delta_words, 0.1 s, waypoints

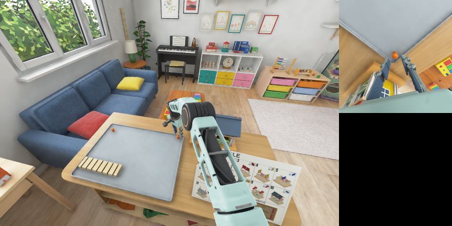R 63 737 675, 15 98 14, -73 1 68, 39. Base. Camera 810, 0 63 77, 100 0 0

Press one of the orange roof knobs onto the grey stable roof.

R up 1 tipaway 0 B500500500
